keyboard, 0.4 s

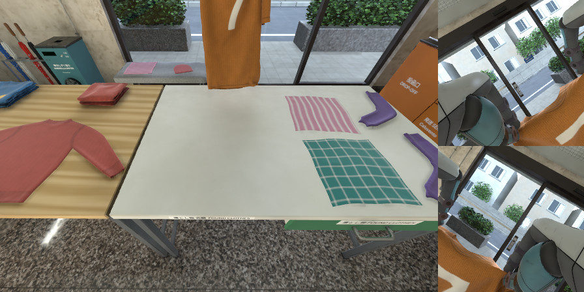R 147 2 787, -12 82 56, -17 -58 80, 0, tips 20 46 153, 27 64 154, 7 62 154. L -49 5 789, 11 83 55, -18 56 -81, 0, tips 21 -45 153, 30 -61 154, 5 -60 154. Base. Head 0 48. Camera 1275, 0 74 67, 100 0 0

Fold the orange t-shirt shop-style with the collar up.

R> f34 w6 k1 L> f32 w5 k1
